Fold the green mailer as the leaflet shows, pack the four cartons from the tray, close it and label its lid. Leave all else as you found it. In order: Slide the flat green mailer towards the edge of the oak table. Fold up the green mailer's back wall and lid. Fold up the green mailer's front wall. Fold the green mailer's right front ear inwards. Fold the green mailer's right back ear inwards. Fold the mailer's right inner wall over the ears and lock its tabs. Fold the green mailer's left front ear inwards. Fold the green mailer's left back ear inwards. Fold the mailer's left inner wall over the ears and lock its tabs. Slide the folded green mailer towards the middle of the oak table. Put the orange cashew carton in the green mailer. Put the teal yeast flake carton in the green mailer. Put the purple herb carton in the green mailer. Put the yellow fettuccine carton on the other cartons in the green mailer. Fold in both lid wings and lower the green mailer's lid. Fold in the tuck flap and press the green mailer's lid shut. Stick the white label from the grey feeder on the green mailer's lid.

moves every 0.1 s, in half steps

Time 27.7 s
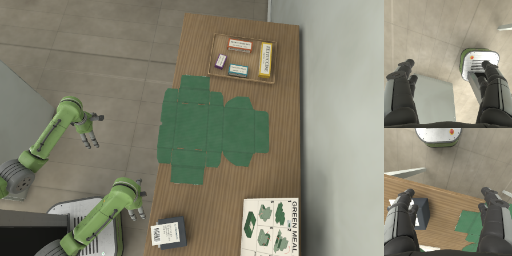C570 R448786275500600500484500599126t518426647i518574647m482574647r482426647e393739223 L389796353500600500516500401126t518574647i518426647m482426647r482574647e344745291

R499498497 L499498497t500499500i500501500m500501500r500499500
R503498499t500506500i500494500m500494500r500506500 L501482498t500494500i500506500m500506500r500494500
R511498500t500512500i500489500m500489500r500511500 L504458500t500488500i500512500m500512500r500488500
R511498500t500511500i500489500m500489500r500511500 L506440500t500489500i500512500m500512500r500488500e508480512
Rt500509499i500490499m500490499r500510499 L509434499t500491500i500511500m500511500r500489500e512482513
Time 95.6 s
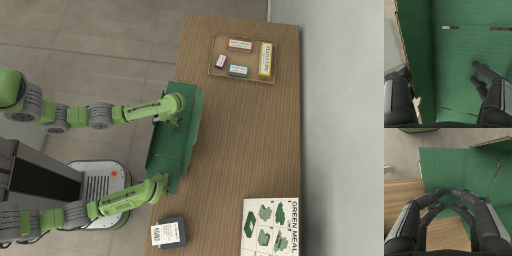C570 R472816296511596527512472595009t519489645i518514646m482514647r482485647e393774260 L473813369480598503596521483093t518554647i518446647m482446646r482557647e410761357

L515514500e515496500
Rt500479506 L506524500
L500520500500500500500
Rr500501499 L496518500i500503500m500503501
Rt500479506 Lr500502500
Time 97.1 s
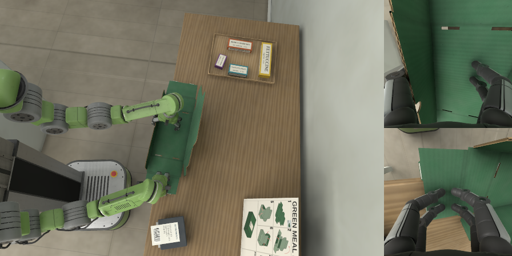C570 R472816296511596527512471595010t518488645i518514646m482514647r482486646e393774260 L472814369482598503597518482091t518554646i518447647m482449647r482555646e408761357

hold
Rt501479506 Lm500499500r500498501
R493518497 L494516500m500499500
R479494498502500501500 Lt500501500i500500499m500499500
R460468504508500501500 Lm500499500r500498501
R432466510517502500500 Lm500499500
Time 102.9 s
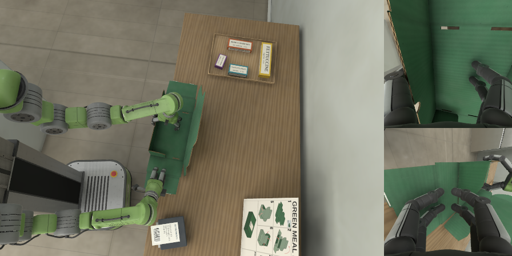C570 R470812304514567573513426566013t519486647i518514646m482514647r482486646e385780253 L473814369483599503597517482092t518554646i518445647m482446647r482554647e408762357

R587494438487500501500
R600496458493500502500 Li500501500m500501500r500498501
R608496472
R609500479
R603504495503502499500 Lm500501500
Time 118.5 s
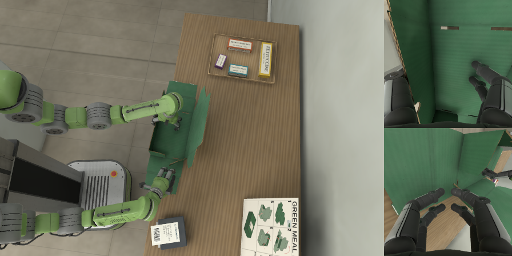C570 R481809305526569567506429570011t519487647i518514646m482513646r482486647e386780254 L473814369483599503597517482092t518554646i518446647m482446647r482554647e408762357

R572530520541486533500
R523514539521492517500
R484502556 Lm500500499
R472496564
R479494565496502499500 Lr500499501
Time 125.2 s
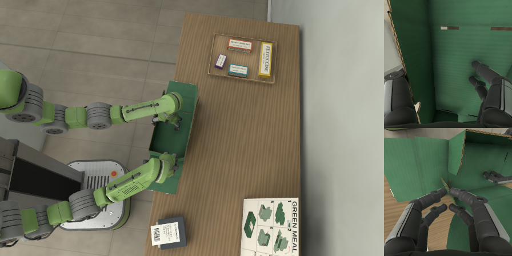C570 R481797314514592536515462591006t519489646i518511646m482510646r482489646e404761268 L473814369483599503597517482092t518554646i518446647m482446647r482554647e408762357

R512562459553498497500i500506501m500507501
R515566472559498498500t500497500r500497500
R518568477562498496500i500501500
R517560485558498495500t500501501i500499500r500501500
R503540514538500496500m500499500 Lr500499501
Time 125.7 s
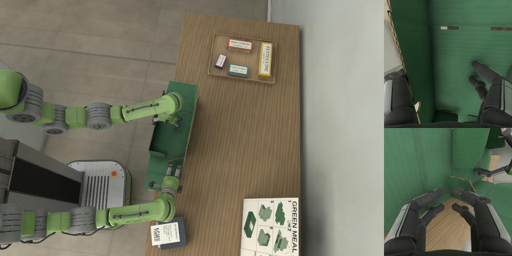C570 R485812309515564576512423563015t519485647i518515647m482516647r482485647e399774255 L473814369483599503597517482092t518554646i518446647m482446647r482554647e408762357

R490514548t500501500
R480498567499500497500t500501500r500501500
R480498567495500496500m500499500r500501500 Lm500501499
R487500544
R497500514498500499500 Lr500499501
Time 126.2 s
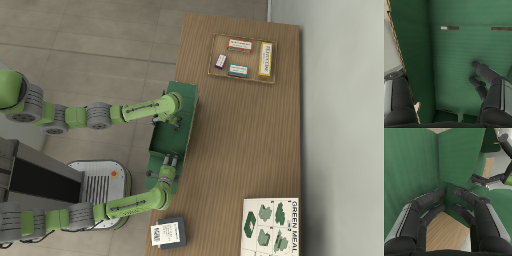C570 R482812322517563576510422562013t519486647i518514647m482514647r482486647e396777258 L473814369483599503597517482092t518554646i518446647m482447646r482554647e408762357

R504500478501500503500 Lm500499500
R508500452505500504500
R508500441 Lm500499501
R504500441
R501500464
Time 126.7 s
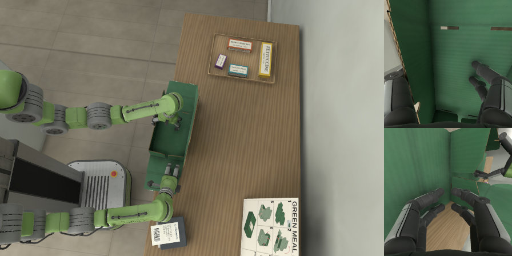C570 R483812310515561577512421560013t519486647i518514647m482514647r482486647e397777255 L473814369483599503597517482092t518554646i518446647m482445647r482554646e408762357

R499500487
R500500500
Lm500501500
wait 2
R472482478492502493500t500495500i500505500m500505500r500495500 Lm500501500
R441466459484506487500t500491500i500509500m500509500r500491500
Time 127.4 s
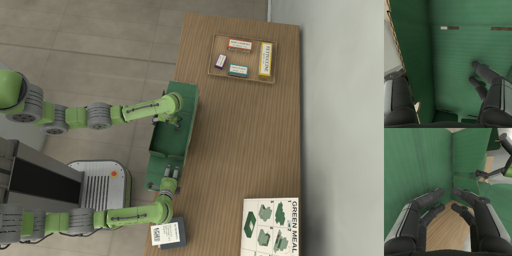C570 R482811308517563576511422562015t519485647i518515647m482515647r482485647e394777254 L473814369483599503597517482092t518554646i518446647m482446647r482553646e408761357

R407468470474510479500
R391480493465514473500i500505500
R380486509460516469500
R382488509460516469500
R390506506456516465500
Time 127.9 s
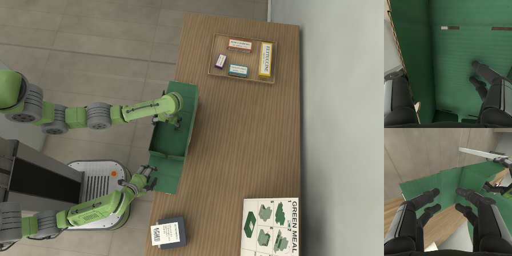C570 R456806305541575552504442581030t519477647i518523647m482523647r482477647e359781251 L472814369483598503597517482092t518554646i518446647m482446647r482555646e408761357

R404530499451518461500
R426560490446520457500
R452582485445522455500
R482596484450518457500
R508596486460514465500 Lr500497502
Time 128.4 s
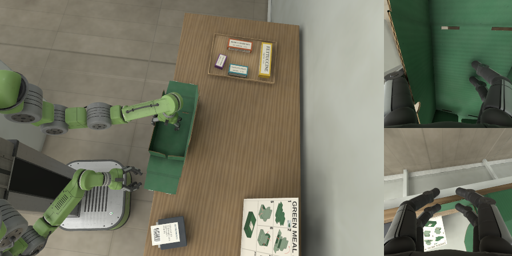C570 R440822301573568509505482598030t519477647i518523647m482523647r482477647e348783235 L472814369483598503597517482092t518554646i518446647m482446647r482555646e408762357

R545578483476510480500
R569554482490504492500
R557526486
R524508492
hold
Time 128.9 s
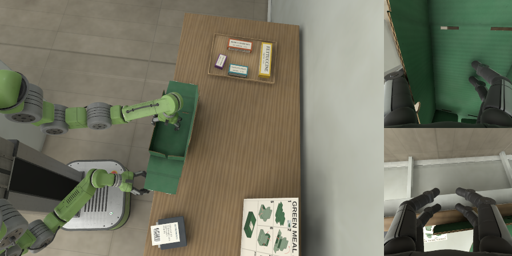C570 R451834297579561499508491599030t519477647i518523647m482523647r482477647e351788241 L473814369483599503597517482092t518554646i518446647m482446647r482554647e408762357

hold
R501480496508490501500
R503462493519478501500 Lr500498501
R504454491525470501500
R503456493528468500500
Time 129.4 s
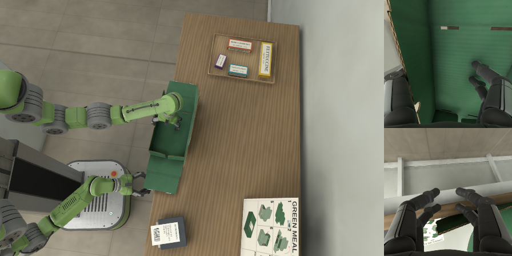C570 R451828297577561515496481598030t519477647i518523647m482523647r482477647e344785237 L473814369483599503597517482092t518554646i518446647m482446647r482554647e408762357

R507454498530466501500
R509454504530466499500
R512450513530468499500
R512450520530468499500
R512450529530468501500
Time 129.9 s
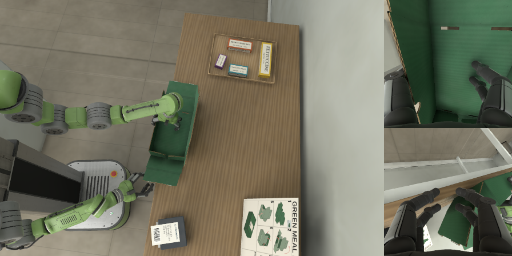C570 R453816299568553551470457585030t519477647i518523647m482522647r482477647e337783244 L473814369483599503597517482092t518554646i518446647m482446647r482555646e408762357

R514450536528472505500m500501500
R515452543523480513500m500501499
R518454546517486522500 Lr500497501
R525462546513494533500m500502500
R533468543508498540500
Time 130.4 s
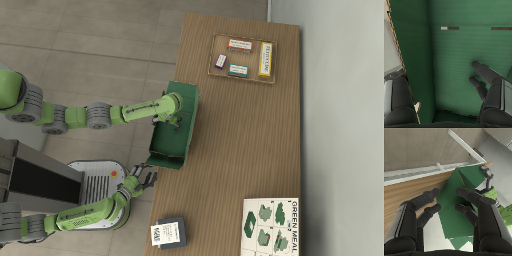C570 R457804310552549570466437570030t519477647i518523647m482522646r482477647e350784249 L473814369483599503597517482092t518554646i518446647m482446647r482555646e408762357

R538474539504502545500m500503501 Lm500501501
R544478535504502545500 Lr500496502
R550482531506502545500
R553486529507500543500
R543488532503500529500
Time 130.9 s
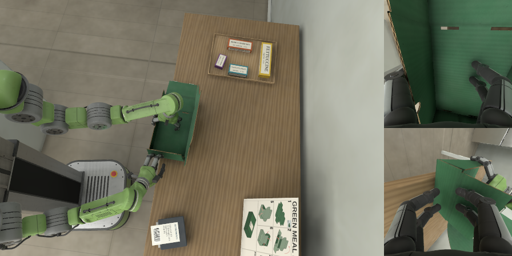C570 R467800318533561572491426567030t519477647i518523647m482523646r482477647e376778255 L473814369483599503597517482092t518554646i518446647m482446647r482554646e408762357

R529492535500500515500 Lm500501500
R520494536494502509500m500499500
R518496537486502507500i500505502m500501501
R514500531475504509500i500508502m500503501
R508506523466506510500i500510503 Lm500500499
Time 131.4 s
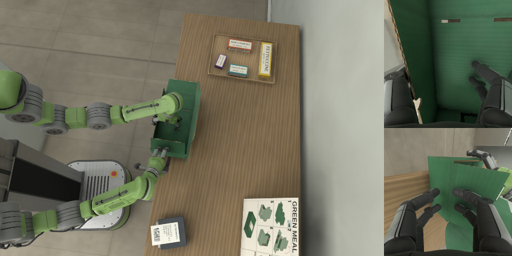C570 R474798326524570567502431572023t519477647i518516644m482520645r482477647e388772260 L473814370483598503597517483092t518554646i518446647m482446647r482554647e408762357

R504514517461508512500i500512504m500505502
R503522514458508514500i500512504m500505502
R505534515459506516500i500513504 Lm500499500
R504542517461506517500i500513504 Lr500499501
R501538513473504513500i500514504m500505502 Lr500500501
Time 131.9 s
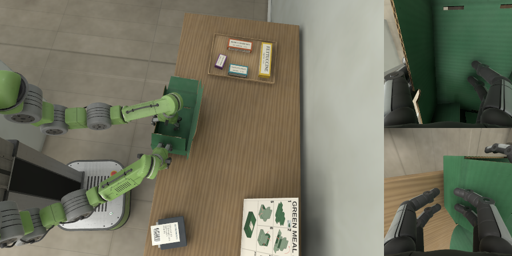C570 R475802327517590540513458590027t519477647i518519646m482521646r482477647e398763269 L472814369483598503597517483092t518554646i518446647m482446646r482551647e408762357

Ri500514503m500506502 Lr500501501
Lr500503501
R497512507496500500500i500511502 Lr500504501
Ri500509501m500501500 Lr500505501
Ri500508501 Lr500506501
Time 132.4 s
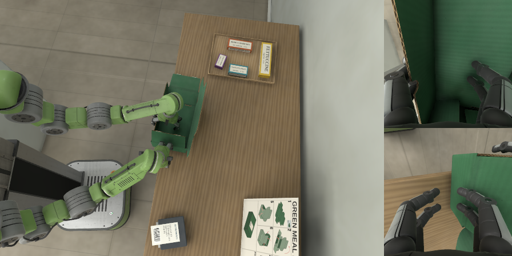C570 R475804327515592535515463592033t519477647i518526648m482526648r482477647e399762271 L473814370483598503597518483092t518554646i518446647m482446646r482550647e408761357

Ri500506501m500499500 L494516500502502507500r500507501
Rm500498500
Ri500504500m500497499 Lr500507500
Lr500507500
Ri500503500 Lr500507500
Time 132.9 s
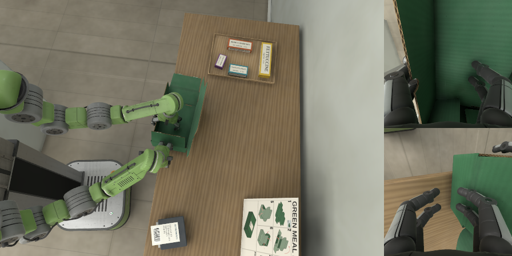C570 R475804328515593535515463592033t519477647i518526648m482524647r482477647e399762271 L472814370483598503597518482092t518554646i518446647m482446646r482553647e408761357

Ri500503500
R497502501503502497500t500494500i500509500m500505500r500494500 L494518500499500508500r500507500
R498492495511504494500t500489500i500516499m500511500r500489500 L496518500496500509500
R500484496521502491500t500485500i500523499m500515500r500485500 L496520500493500512500
R501480498527500491500i500522498 L495522502493502512500r500508500
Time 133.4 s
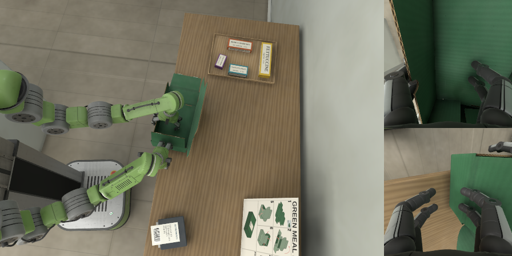C570 R475802327518589541515456588053t519467647i518535647m482532647r482468647e396764269 L473814370481598500597518481091t518553646i518446647m482446646r482553647e409760358

R502484505529498492500i500517498 L495524502490502513500t500501501
R506486513529498492500 L493526502489500513500t500502501
R506488522529496492500 L493528502488500515500t500503501
R507486526531496493500i500509500 L491530501488500515500t500504501r500498500
R508490529533496494500i500507501 L491530501492500516500t500505501r500495500
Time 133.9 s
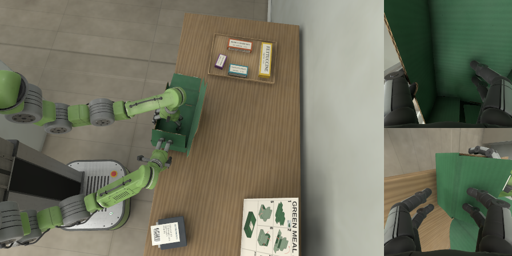C570 R476797331522574563509434574068t519461647i518545645m482539647r482461647e393769264 L474814370480598492596519479088t519550646i518446647m482446646r482560647e411758360

R509496527535498492500i500505502 L489532500494500515500t500507501r500495500
R511498528533498494500i500502502
R510502530526498493500i500500502 L487532499t500509501r500498500
R505502530510500495500i500498501
R496506526487502499500i500497501 Lt500510501
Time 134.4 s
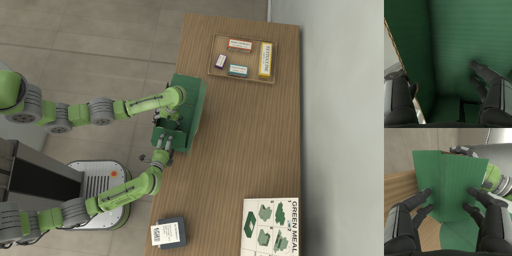C570 R478796338524556579504418557069t519461647i518546647m482539647r482461647e392773262 L474814370479597491596518479088t518550646i518446647m482446646r482554647e412758361

R493504523471504503500i500497500
R496508520461504506500i500496500 Lt500511501
R502510516460504510500i500495500 Lt500512501
R507510516460506510500i500495500
R507510514460506508500i500494500 Lt500512500
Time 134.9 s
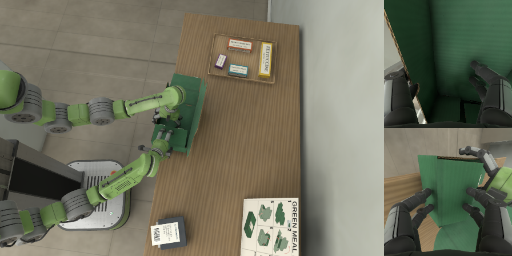C570 R477798341523578559510438578066t519461647i518543647m482539647r482461647e397766270 L473814370480598491596518479090t518552647i518446647m482446646r482554647e412758361

R506510511463504507500
R507510509465504508500i500495500 Lt500513499
R507512509465506508500 Lt501513499
R505510509474504507500i500495499 Lt501513499
R504506506486502503500 Lt501514499
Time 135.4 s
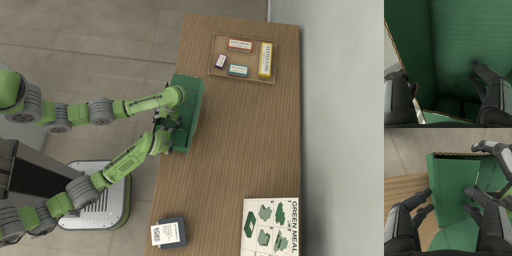C570 R477800343519592533516464592062t519461647i518539647m482539647r482461647e403757280 L473814370480598491596518479090t518552647i518446647m482446646r482554647e411758361

hold
Lt501515498
hold
Ri500498500
Rt500501500i500497500m500499500r500501500 Lt501515498
R504510500499500504500t500506500i500494501m500494500r500506500
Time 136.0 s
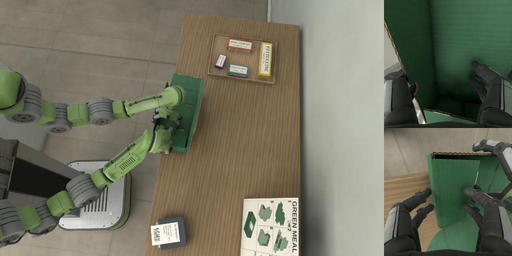C570 R477800343519593531516466592061t519461647i518538646m482539647r482461647e404756281 L473814370480597491596518479091t518553646i518446647m482446646r482554647e411758361

R505522498499500508500t500511500i500495501m500490500r500510500
R506530496497500507500t500505500m500495500r500505500 Lt501515499
R507534494496500505500t500499500i500495500m500495500r500505500 Lt501515499
R504538495495500502500i500499500m500499500r500499500 Lt501516499
R504538495t500508498i500491498m500490498r500510498
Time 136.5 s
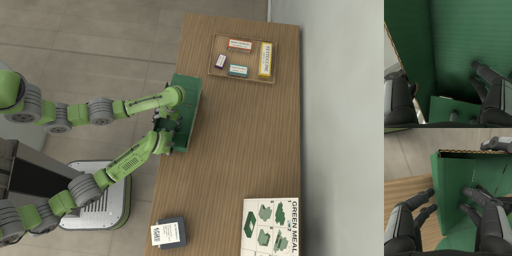C570 R477806342515594529518468593055t519466647i518536647m482531647r482469647e405757281 L473814370479597491596518479091t518553646i518446647m482446646r482554647e411758361

R504534495497500501500t500510498r500509498
R504534495493502502500
R503536497490502503500
R504538501490502505500
R504528501492500503500t500505500i500493499m500491499r500507499
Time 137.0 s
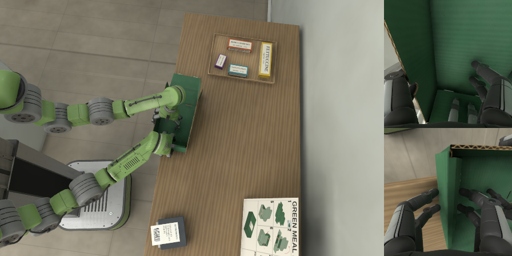C570 R477813341514596524519474595038t519475645i518529645m482526645r482476645e406758282 L473814370480597491596518479091t518553647i518446647m482446646r482554647e411758361

R504516501t500506499i500492499m500489498r500508498
Rt500507499i500491499m500488498r500510498
Rt500504499i500497499m500494499r500506499
Rt500500501i500503501m500500501r500501501
Rt500499501i500505501m500501501r500499501 Lt501516498
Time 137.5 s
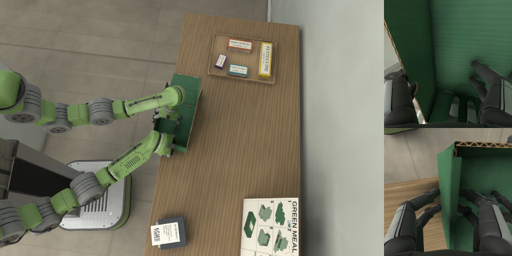C570 R477815340514597522519476595029t519479646i518523645m482521646r482479645e406758283 L473814370480597491596518479091t519553647i518446647m482446646r482554647e411758361

R503504503t500509497i500491497m500487496r500513496
R504506500t500511496i500487496m500484494r500516494
R503506499t500513495i500484495m500481493r500519493
R503504497t500513496i500486496m500481493r500519494
R503504497t500513496i500485496m500480493r500519494
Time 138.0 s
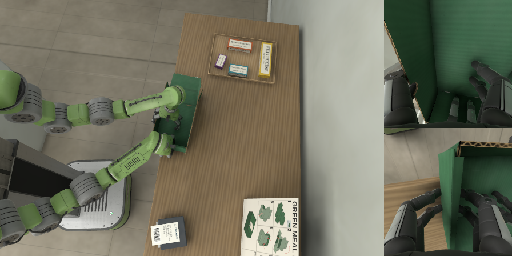C570 R477815340514597522519475595023t519482645i518521644m482520645r482482645e406759282 L473814370479597491596518479091t519553646i518446647m482446646r482554647e411758361

R502506494i500483495m500478492r500519493
R502506494t500513495i500481494m500476491r500520492
R503508493t500513494i500479492m500474489r500521491
R502508490t500514494i500478491m500473488
R502508490t500515494i500476490m500471487r500522490
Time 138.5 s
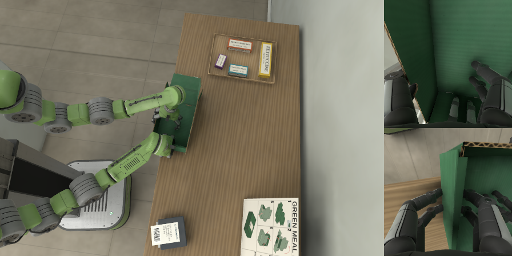C570 R477815339514596523519475595021t519484645i518521645m482520645r482484645e405759282 L473814370480597491596518478091t518553646i518446647m482446646r482554647e411758361

R502508490i500475489m500470486r500523489
R502510490497500501500t500515493i500475489m500470485
Rt500515493m500472487r500523488
R502508494497502501500t500514493i500482493r500523488
R503506497497502501500t500516493i500482493m500475489r500525487
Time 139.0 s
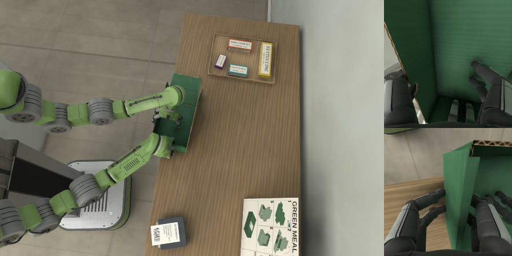C570 R477816338514597522519476595005t519490643i518511641m482511642r482490643e405760281 L473814370480597491596518478091t518553646i518446647m482446646r482554647e411758361

R503506499497500501500t500517492i500480492m500474487r500526486
R503508499i500479491m500472486r500526486 Lt501515499
Rt500517491i500477489m500470484r500527484
Rt500518490i500476488m500470483r500528483
Rt500519489i500475487m500469482r500529482
hold
Rt500509496i500487495m500484493r500515493
Rt500499500i500499500m500499500r500500501
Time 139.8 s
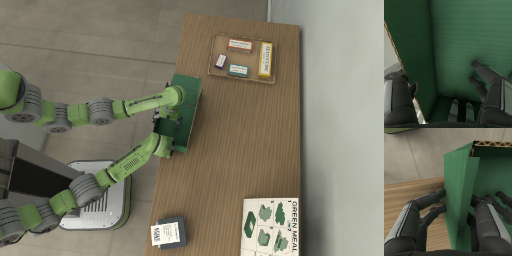C570 R477816338514597521519477595005t519491643i518511642m482511643r482491643e405759282 L473814370480597491596518479091t519553646i518446647m482446646r482554647e411758361

R503510499t500499500i500501500m500501500r500499500
Rt500499500i500501500m500501500r500499500
Rt500498500i500501500m500501500r500498500
Rt500496500i500502500m500502500r500497500
Rt500496500i500503500m500503500r500496500
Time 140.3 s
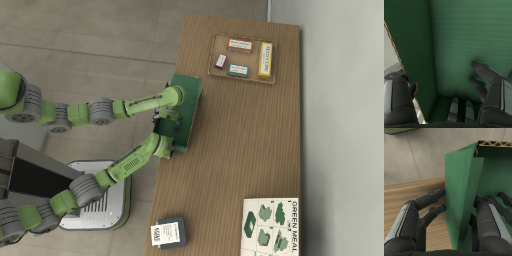C570 R477817338514597521519477595011t519488643i518515643m482514644r482488644e405760282 L473814370480597491596518479091t519553646i518446647m482446646r482554647e411758361

hold
hold
Ri500499500m500500499
R504482501502500501500i500498500m500499500
R504450501504500500500
